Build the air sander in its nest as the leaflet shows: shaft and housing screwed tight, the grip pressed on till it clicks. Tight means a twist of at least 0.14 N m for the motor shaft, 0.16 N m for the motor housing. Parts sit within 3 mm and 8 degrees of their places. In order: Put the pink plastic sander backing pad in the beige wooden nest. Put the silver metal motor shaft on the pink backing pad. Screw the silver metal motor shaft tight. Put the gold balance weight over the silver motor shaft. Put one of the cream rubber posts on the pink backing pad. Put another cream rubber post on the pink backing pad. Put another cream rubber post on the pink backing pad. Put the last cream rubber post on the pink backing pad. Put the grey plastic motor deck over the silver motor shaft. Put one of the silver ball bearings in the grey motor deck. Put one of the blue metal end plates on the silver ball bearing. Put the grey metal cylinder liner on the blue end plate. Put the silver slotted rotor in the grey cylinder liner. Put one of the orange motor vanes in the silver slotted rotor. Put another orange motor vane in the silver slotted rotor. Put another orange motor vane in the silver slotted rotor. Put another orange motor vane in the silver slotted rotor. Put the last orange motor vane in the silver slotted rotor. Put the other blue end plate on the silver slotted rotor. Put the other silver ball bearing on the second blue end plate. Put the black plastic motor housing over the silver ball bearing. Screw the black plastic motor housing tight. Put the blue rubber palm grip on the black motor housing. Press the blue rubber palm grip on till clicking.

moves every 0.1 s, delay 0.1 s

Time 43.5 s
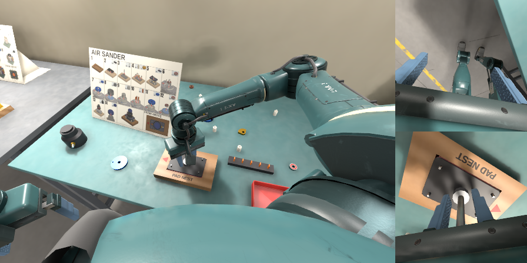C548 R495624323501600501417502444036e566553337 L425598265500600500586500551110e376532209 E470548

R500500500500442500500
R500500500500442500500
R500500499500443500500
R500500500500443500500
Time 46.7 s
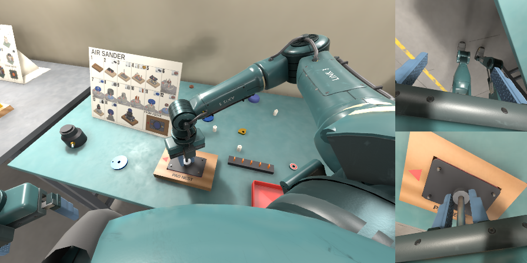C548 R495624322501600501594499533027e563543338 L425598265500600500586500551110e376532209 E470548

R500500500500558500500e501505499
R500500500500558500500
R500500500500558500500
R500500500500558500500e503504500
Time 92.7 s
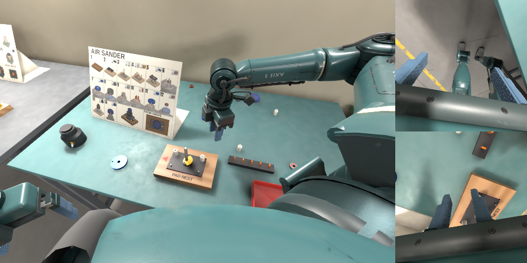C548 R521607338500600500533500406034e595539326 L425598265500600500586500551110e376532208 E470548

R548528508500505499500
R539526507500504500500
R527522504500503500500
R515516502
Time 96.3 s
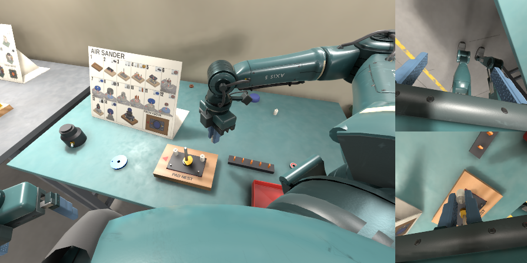C548 R514603331500600500557500418014e589538330 L425597265500600500586500551110e376531209 E470548

R449485482500483501500
R449491482500483501500
R453501483499484501500e448497510
R460512486500487500500
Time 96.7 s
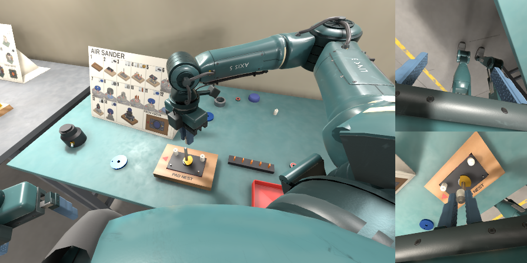C548 R494597324500600500575500434014e567535337 L425597265500600500586500551110e376531209 E470548

R473524491500491501500
R486532494500495501500
R495534497
R498531499500499500500
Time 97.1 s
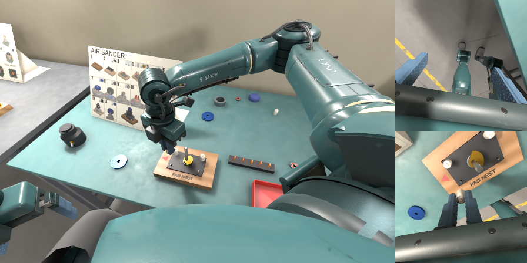C548 R482605319500600500583500445014e553538339 L425597265500600500586500551110e376531208 E470548

R500527500
R500522500
R501513500
hold
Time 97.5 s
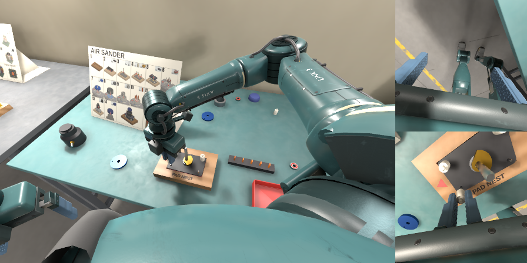C548 R481616319501600500584499445014e551544339 L425597265500600500586500551110e376531208 E470548

R500500500
hold
R500501500
R500503500
R500506499
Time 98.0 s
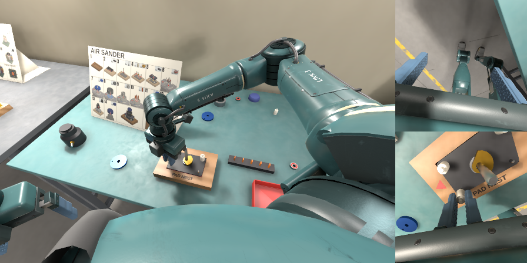C548 R481617319500600500584500445014e551545339 L425597265500600500586500551110e376531208 E470548

R500508499
R500508500
hold
R500502500
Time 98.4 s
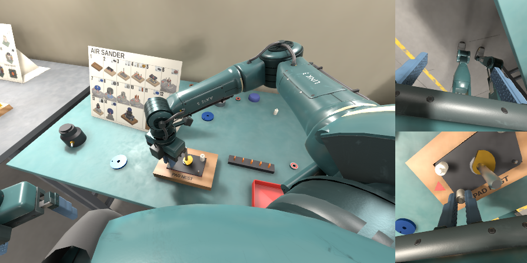C548 R481620319500600500584500445014e551546339 L425597265500600500586500551110e376531208 E470548

hold
hold
R500502500
R500503500
R500503500
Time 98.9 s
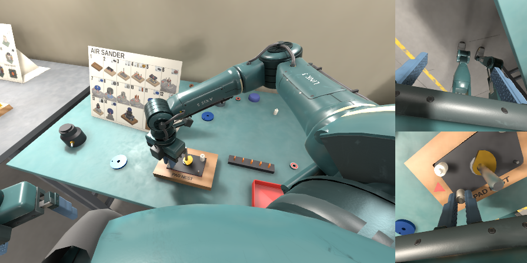C548 R481621319500600500584500445014e551547339 L425597265500600500586500551110e376531208 E470548

hold
hold
hold
R500500500500500500511
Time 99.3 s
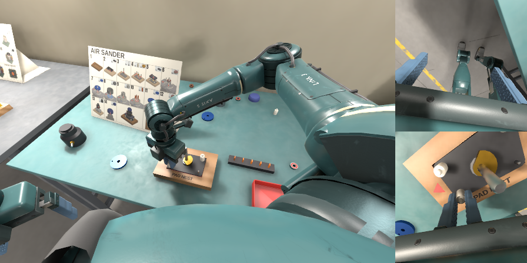C548 R481622319500600500584500445014e551547339 L425597265500600500586500551110e376531208 E470548

hold
hold
hold
R500493500
R500481500
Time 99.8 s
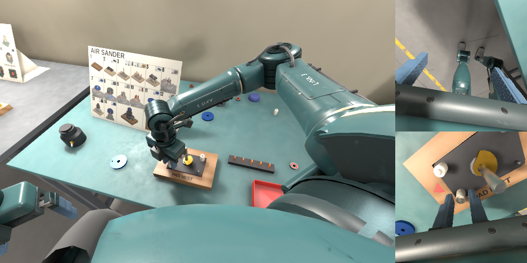C548 R481622319500600500584500445025e551547339 L425597265500600500586500551110e376531208 E470548

R500468501
R500460501e504477501
R503460503500501500509
R510466507500503500500
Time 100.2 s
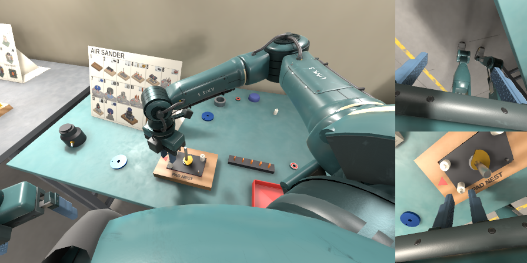C548 R481611319500600500584500445025e552541339 L425597265500600500586500551110e376531208 E470548

R522475514500507500500
R535481523500511500500
R544488529500514500500
R548495531500515499500
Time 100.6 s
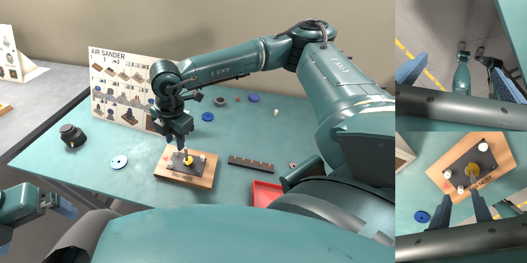C548 R489599324500600500578501438034e563536338 L425598265500600500586500551110e376532208 E470548

R549500532500515499500
R549502532500515499500
R550504532500515500500e542502479
R549506532500515500500e538500478
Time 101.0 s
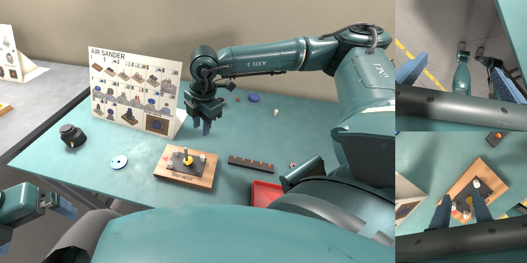C548 R509598338500600500563500422034e584537332 L425598265500600500586500551110e376532208 E470548

R549507532500516499500
R549508532500516499500
R550509532501515499500
R549510532501515499500
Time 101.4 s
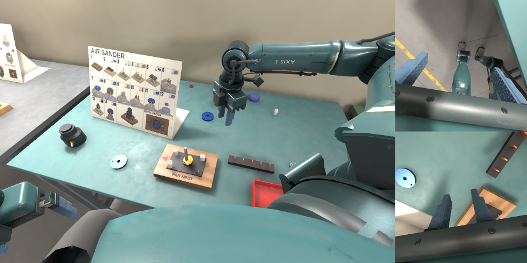C548 R530600351500600499544500410034e599538323 L425597265500600500586500551110e376531208 E470548

R549510532500515499500
R549511532500515500500
R549512531501515500500
R548512531501515499500
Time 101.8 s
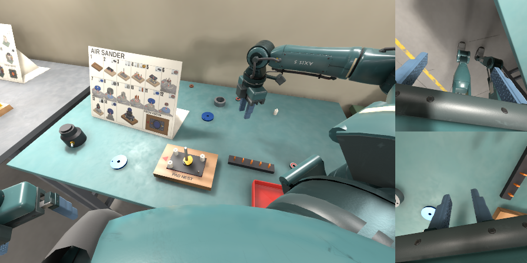C548 R550605365500600499524499403034e607540316 L425597265500600500586500551110e376531208 E470548

R548512531500515499500
R548514531500514500500
R548515531501514500500e497501504
R548516531501515499500e492501509
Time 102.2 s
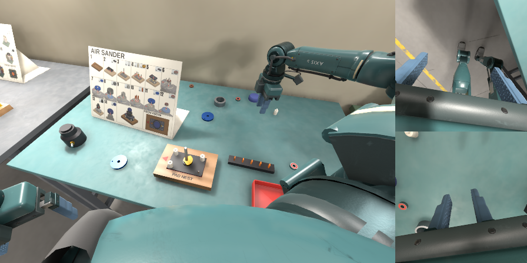C548 R570610378499600499503499400034e608541315 L425597265500600500586500551110e376531208 E470548

R546516530500514499500e487502513
R544518528500514499500
R537517524501511499500
R527516517501508499500
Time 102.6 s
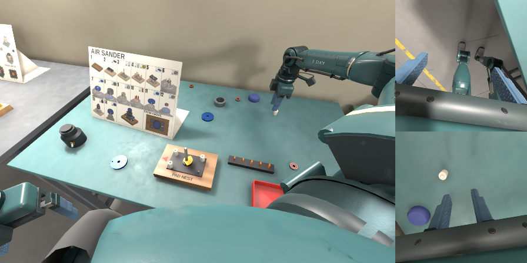C548 R589617390500600499482499402034e603542319 L425598265500600500586500551110e376531208 E470548

R515511511501505500500
R505505505
hold
R500500500
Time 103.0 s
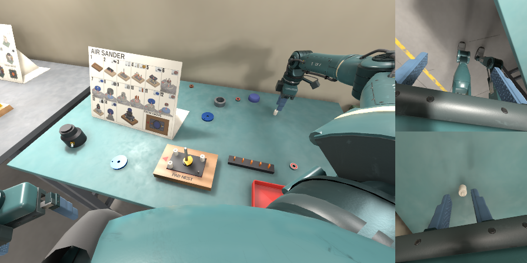C548 R596622396500600500474500404034e598545323 L425597265500600500586500551110e376531208 E470548

hold
hold
R498510499
R496518498
R497521498
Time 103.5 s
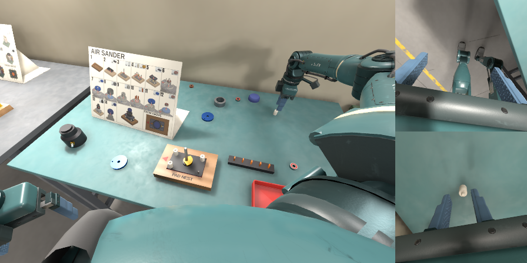C548 R596623396500600500474500404034e598546323 L425597265500600500586500551110e376531209 E470548

R498516500
R500509500
hold
R500500500
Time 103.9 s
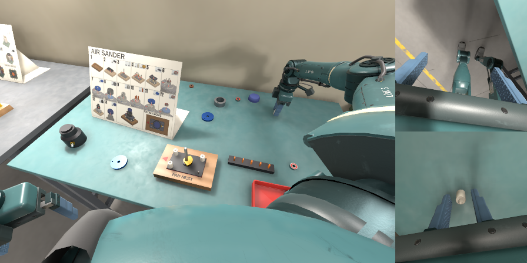C548 R595630395500600500474500404034e596549324 L425597265500600500586500551110e376531208 E470548

R500500500500500500466
hold
hold
hold
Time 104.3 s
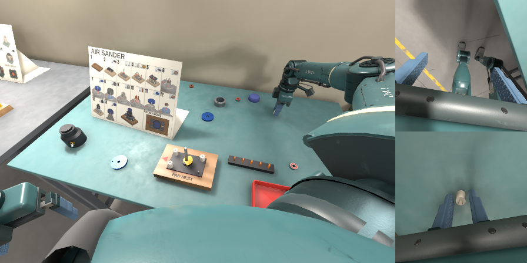C548 R595630395500600500474500404022e596549324 L425597265500600500586500551110e376531208 E470548

hold
hold
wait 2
R499492500
R498485499500499500500
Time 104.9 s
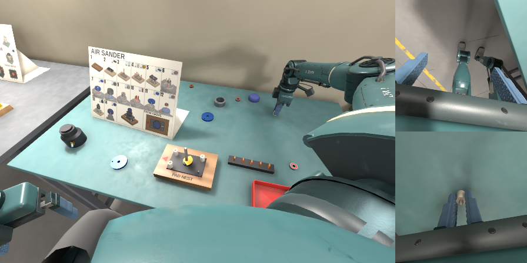C548 R595630395500600500474500404015e596549324 L425597265500600500586500551110e376531209 E470548

R492482494500495500500
R484484486500490500500
R474486477500484500500
R466487470499479500500
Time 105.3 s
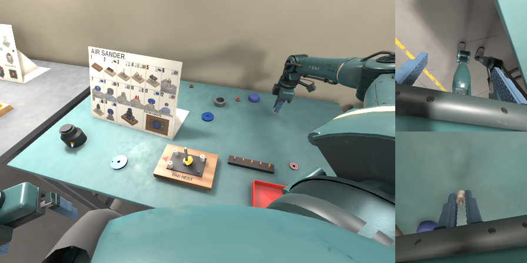C548 R592624392500600501481501402015e601545321 L425597265500600500586500551110e376531208 E470548

R460488465499476500500
R458489464499475501500
R458491463499475501500
R457492463499474501500
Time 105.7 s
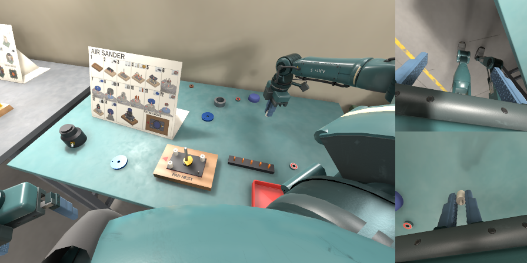C548 R577619379501600501513501401015e609542314 L425597265500600500586500551110e376531209 E470548

R457493463499474500500
R458493463499475500500
R458494463499475500500
R457494463499474501500
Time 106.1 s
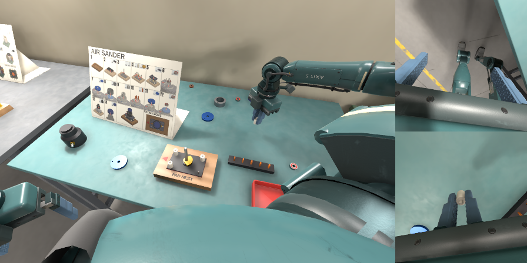C548 R560616363501600500548500412015e611542311 L425597265500600500586500551110e376531209 E470548

R457495463499474501500e493497510
R458496463500474501500e489497513
R458496463500474500500e486498516
R458497462499474500500e482500519
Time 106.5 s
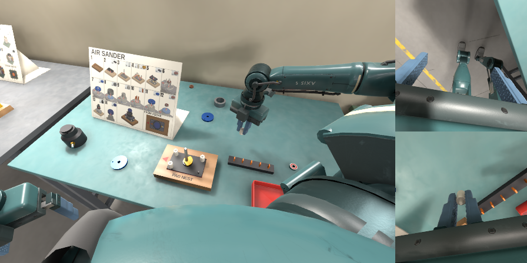C548 R543614348500600500577500436015e608541315 L425598265500600500586500551110e376532209 E470548

R458498463499475500500e477500522
R458499463499475501500e471500524
R458500462499475501500
R458501463500474501500
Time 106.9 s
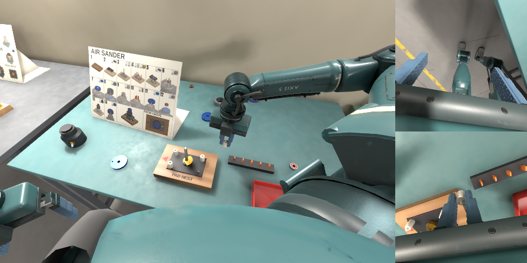C548 R526613332500600500595500468015e598541323 L425597265500600500586500551110e376531209 E470548

R460505464500475500500
R464508468500478500500
R474512477499484501500
R484513485499490501500
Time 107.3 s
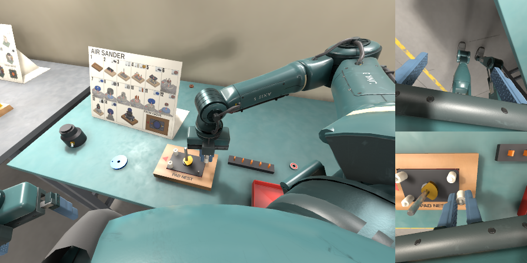C548 R511614319501600500600499499015e581543333 L425597265500600500586500551110e376531209 E470548

R493509493
R498503498500499500500
hold
hold
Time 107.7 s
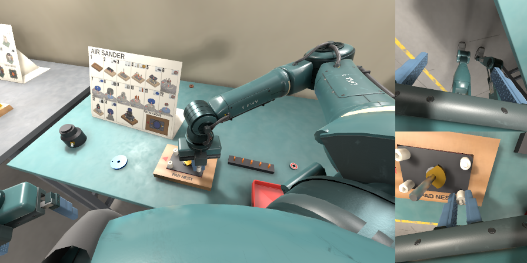C548 R505618313500600500599500512015e575545335 L425597265500600500586500551110e376531209 E470548

R500500500
hold
R499504500
R499508499e496501501
R500509499
R500508500
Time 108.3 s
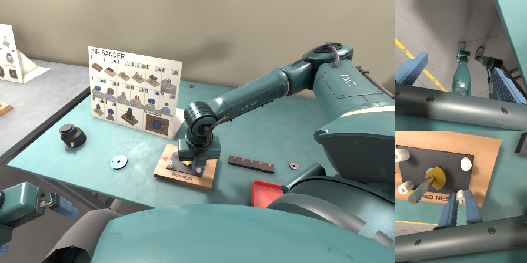C548 R505620313500600500599500512015e574546335 L425597265500600500586500551110e376531208 E470548

hold
R500502500
hold
hold
R500502500
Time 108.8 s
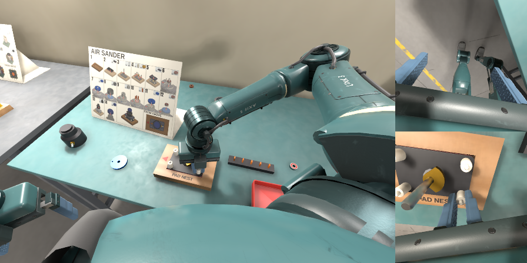C548 R505622313500600500599500512015e574546336 L425597265500600500586500551110e376531208 E470548

R500504500
hold
R500501500
hold
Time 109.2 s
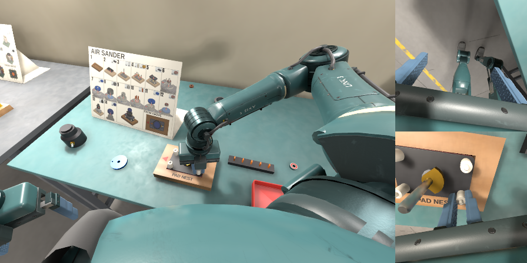C548 R505623313500600500599500512015e574547336 L425597265500600500586500551110e376531208 E470548

hold
R500500500500500500511
hold
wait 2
R500493500
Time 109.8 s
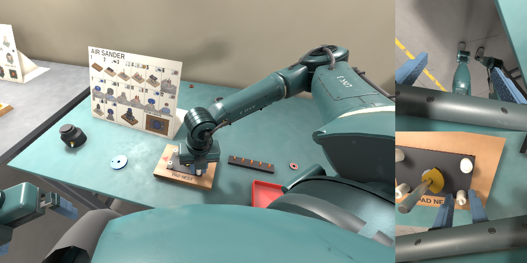C548 R505623313500600500599500512026e574547335 L425597265500600500586500551110e376531208 E470548

R500481500
R500468501
R500459501
R501458505500504500520
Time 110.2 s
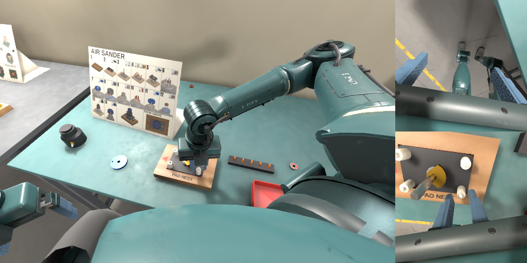C548 R505616313500600500599500512026e575544335 L425597265500600500586500551110e376531208 E470548

R504463512499512499500
R507470524496523498500e513485494
R509476535493534497500e516488493
R509481541490541496500e515494494
